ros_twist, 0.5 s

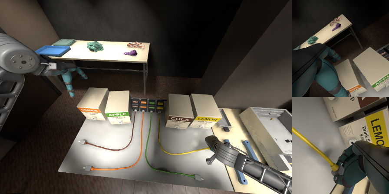R 418 -418 73, -11 -48 -87, 97 12 -19, 20, tips 16 31 124, 24 66 125, 6 67 125, -10 43 56. L 575 318 453, 0 0 -100, -100 0 0, 96, tips 15 12 123, 23 -106 124, 6 -106 125, -10 -40 66. Base. Camera 238 1 763, 66 1 -75, 2 -100 0

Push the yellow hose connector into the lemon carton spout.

right_twist: {linear: {x: 0.057, y: 0.022, z: 0.014}, angular: {x: -0.04, y: 0.28, z: 0.65}}
right_gripper: {position: 0.005}
right_thumb: {thumb_x: 0.000, thumb_y: 0.000, thumb_z: 0.000}
right_index: {index_x: 0.000, index_y: 0.000, index_z: 0.000}
right_middle: {middle_x: 0.000, middle_y: 0.000, middle_z: 0.000}
right_ring: {ring_x: 0.000, ring_y: 0.000, ring_z: 0.000}
left_twist: {linear: {x: 0.000, y: 0.000, z: 0.000}, angular: {x: 0.00, y: 0.00, z: 0.00}}
left_gripper: {position: 0.096}
left_thumb: {thumb_x: 0.000, thumb_y: 0.000, thumb_z: 0.000}
left_index: {index_x: 0.000, index_y: 0.000, index_z: 0.000}
left_middle: {middle_x: 0.000, middle_y: 0.000, middle_z: 0.000}
left_ring: {ring_x: 0.000, ring_y: 0.000, ring_z: 0.000}
cmd_vel: {linear: {x: 0.000, y: 0.000}, angular: {z: 0.000}}
